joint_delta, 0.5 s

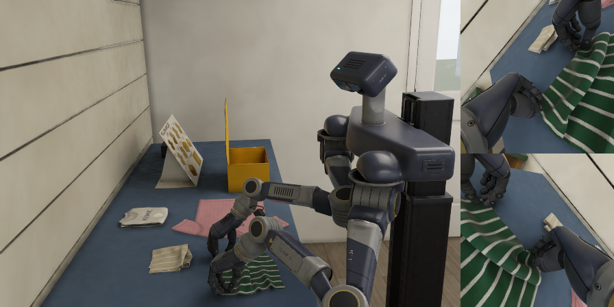R joints -80 75 98 110 -40 -64 -60, 470 -39 16, 5 1 -100, 94 33 5, 3, tips 15 38 124, 21 56 125, 4 56 125, -13 57 121, -28 59 109. L joints 59 60 -92 117 38 -69 38, 456 133 16, 4 -2 -100, -94 35 -5, 4, tips 15 -38 124, 21 -57 125, 4 -57 125, -13 -57 122, -27 -59 109. Torso joints 478. Base. Camera 403 1216 728, 2 -96 -29, -100 -1 -4

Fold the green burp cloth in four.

R523495497480502497497501t500499500i500500500m500500500r500500500l500501500 L487502508477507507491501t500502500i500501499m500500500r500500500l500500500 B500500500
